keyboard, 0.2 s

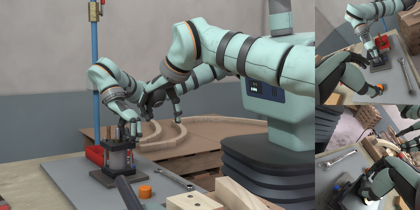R -73 236 888, 0 100 0, 65 0 -76, 4, tips 15 26 91, 16 49 92, 6 36 62. L 12 146 775, 13 97 22, 86 0 -51, 60, tips 12 -3 104, 20 -76 105, 5 -75 105. Base. Camera 346, 0 15 99, 100 0 0

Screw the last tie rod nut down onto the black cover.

R> d1 r1 x1 thumb 0 4 -1 index -1 1 -1 middle 0 0 -1
